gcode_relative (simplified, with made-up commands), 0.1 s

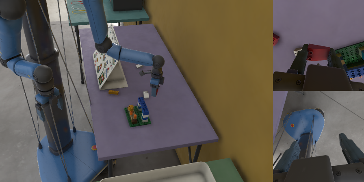R 229 -231 1024, 0 0 -100, 0 -100 0, 94. L 412 377 857, 0 1 -100, 36 -93 -1, 47. Base. Camera 1092 -748 1969, -45 62 -65, 79 62 4

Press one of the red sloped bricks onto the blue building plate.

T2 G91 G1 X-1.6 Y-15.8 Z7.7 A-0.4 B-0.1 C-7.2 S37.1
